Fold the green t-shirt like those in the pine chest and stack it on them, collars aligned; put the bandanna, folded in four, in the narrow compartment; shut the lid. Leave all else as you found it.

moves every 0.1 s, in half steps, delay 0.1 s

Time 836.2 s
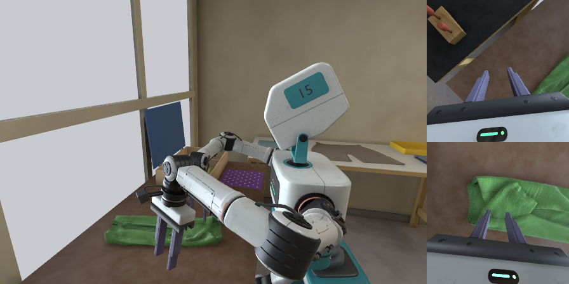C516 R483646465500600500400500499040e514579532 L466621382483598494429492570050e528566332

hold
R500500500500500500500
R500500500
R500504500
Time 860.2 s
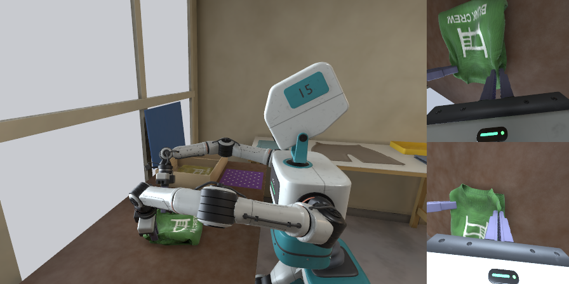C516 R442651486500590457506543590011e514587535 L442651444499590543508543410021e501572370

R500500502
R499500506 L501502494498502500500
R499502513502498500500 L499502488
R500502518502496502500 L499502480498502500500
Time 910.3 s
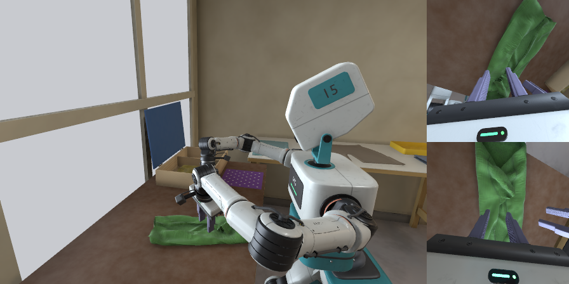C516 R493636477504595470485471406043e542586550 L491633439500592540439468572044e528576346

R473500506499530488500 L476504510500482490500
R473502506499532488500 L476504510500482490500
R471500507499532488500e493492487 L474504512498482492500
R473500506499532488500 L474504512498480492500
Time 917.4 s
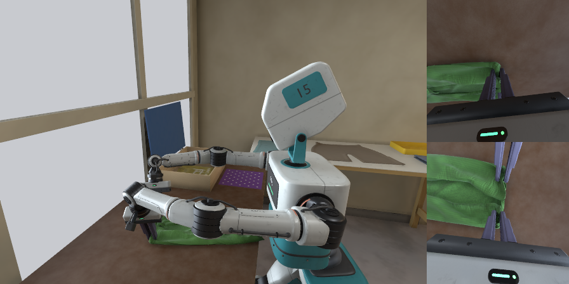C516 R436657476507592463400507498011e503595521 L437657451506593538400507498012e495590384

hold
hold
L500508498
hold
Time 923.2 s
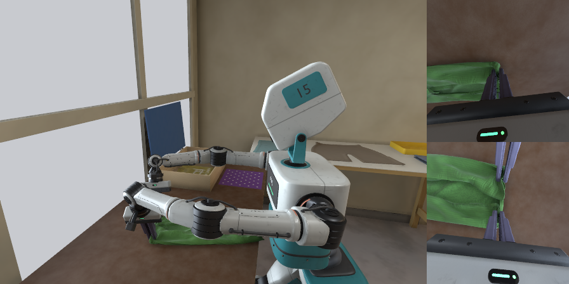C516 R436655476505593463400505498006e504594526 L437655451504593538400505498007e496588381

R506464499498500511495 L508464500500500510500
R508464500498500511500 L508464500501500512500
R510466500498500511500 L510468500500500510500
R513466501498500511500 L513468501502500510500
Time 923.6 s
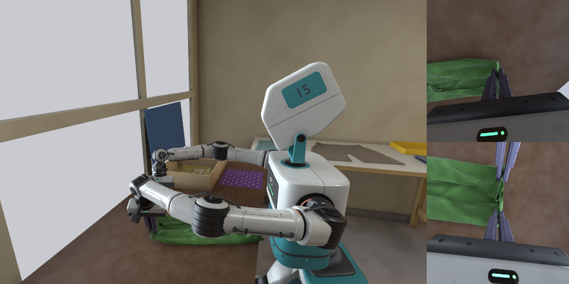C516 R438649476499593462400498499004e507591533 L439649451497593538400498498007e497583376

R515466501498500511500 L515466501503502512500
R516466500498500511500 L518466500501502512500
R517470502498500511500 L516468500500500510500e515468476
R511482502497500507500 L511482502501500506495
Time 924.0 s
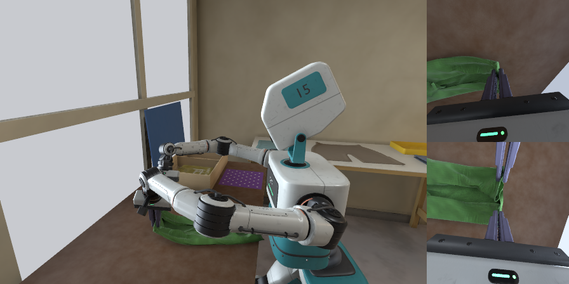C516 R441641476491592461401489499003e511587542 L442641451489592538401489499006e499577369

R504494499
hold
L500500500
hold
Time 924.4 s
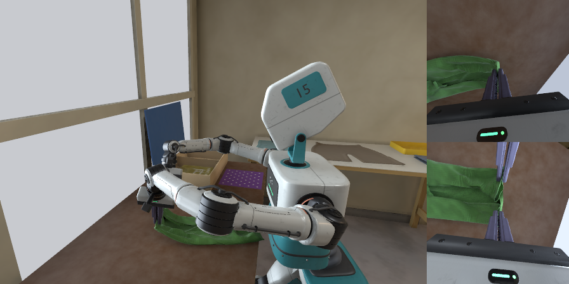C516 R442639477488591460401486499003e513586545 L443639451487591539401486499004e501574368

L500500500
hold
hold
R511484502502500508500 L510484500500500508500
R523468501501500514500 L520468499499500515500
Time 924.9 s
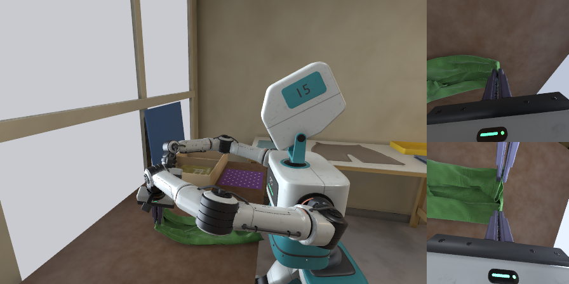C516 R442639477488591461401486499003e512586544 L444639451487591539401486499004e501575368

R531460501500500516500 L529460500500500516500
R533464501500500516500 L531464499500500516500
R535464500499500515500 L536464498500500516500
R541462499499498515500e535480535 L543462500499500515500
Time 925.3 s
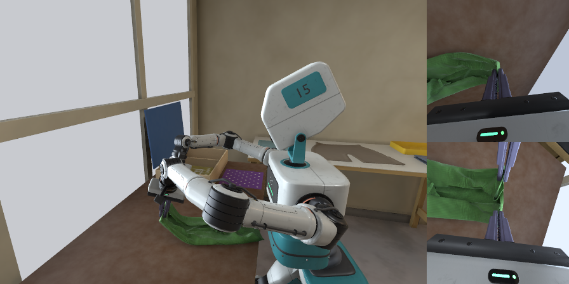C516 R449630477476589461404473499003e519583553 L450630451475589539404473499004e505568362

R547464500500498516500 L548464502501500514500
R549468499499500515500 L547468500501500514500
R531480499500500508500 L531480499500500508500
R510494500 L510494500
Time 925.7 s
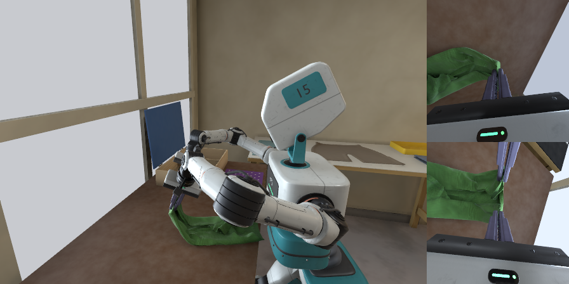C516 R459623477466585460407463499003e527579561 L460623452465585539407463499004e511560356

hold
hold
L500500500500500502500
B498500500
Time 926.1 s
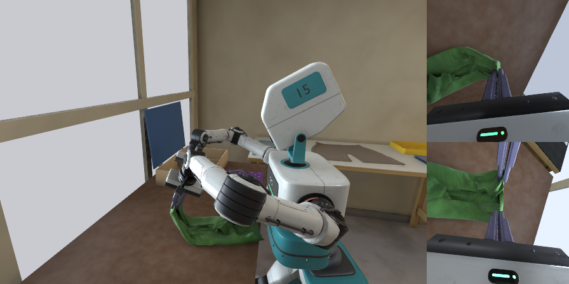C516 R460623477466585460407463499003e528579562 L461623452465586539407463499004e512560356

B490500499
L500498500 B477500497
B464500495
B453500494
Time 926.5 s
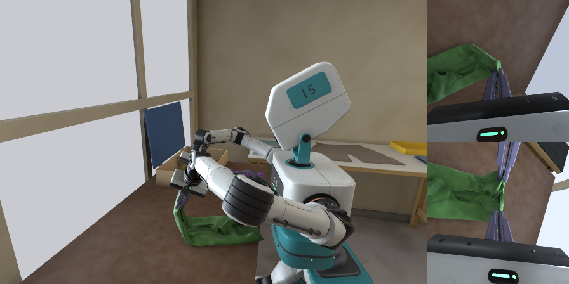C516 R466623477466585461407463499003e533579562 L467623452466585539407463499004e516560356

B445500493
B440501493
B439501493
B441500493
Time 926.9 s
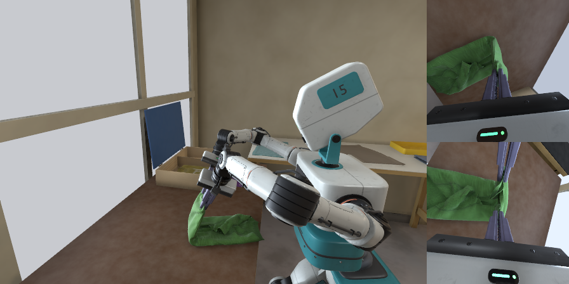C516 R492623478465585461407463501003e558579561 L492623453466585540407463501004e538560356

B445500493
B452500494
B462501495
B474500496
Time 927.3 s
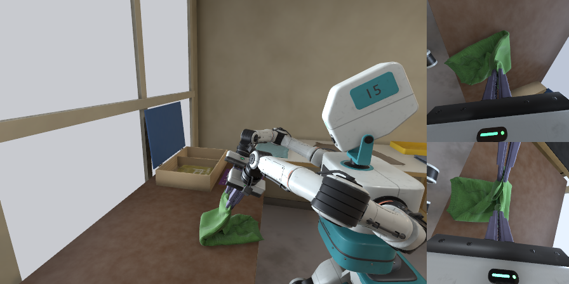C516 R516622478464585462407462503003e585579560 L516622453467585540407462503004e560560355

B487500498
hold
hold
hold
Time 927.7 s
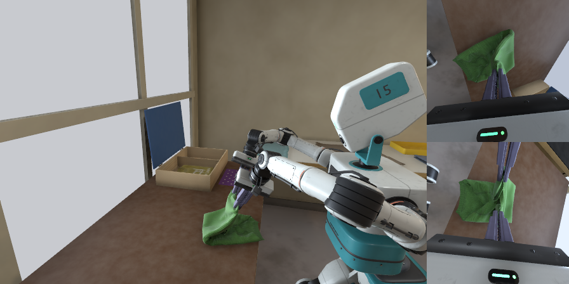C516 R521623478464585462407463504003e594579560 L521623453467585540407462504004e567560355

hold
hold
hold
hold
R511514502499498506500 L512514499499498506500
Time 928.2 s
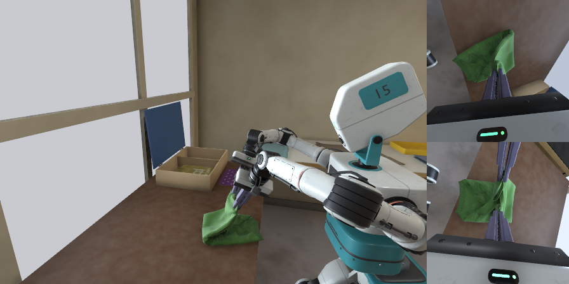C516 R521623478464585462407463504003e593579560 L520623453467585540407463504004e567560355

R521528501500496510500 L523528501500496510500
R525532503501496512500 L527532502501496512500
R523532501501496512500 L525532501501496512500
R521532501501496512500 L522532499501496512500
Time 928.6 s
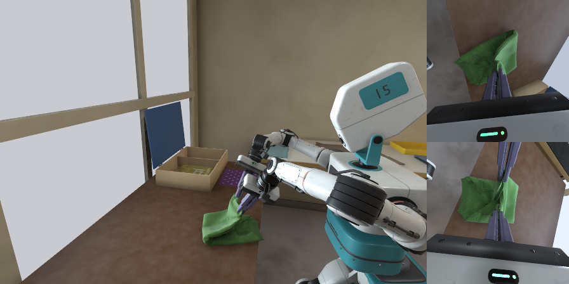C516 R525628479459582461410456501003e597582564 L525628453460583539410456501004e568558354

R521532501500496510500 L523532501499496513500
R520534499500496508500 L521532501500498510500
R518534500500498508500 L518534500500500508500
R516536500500500508500 L518536500499500506500e491504514
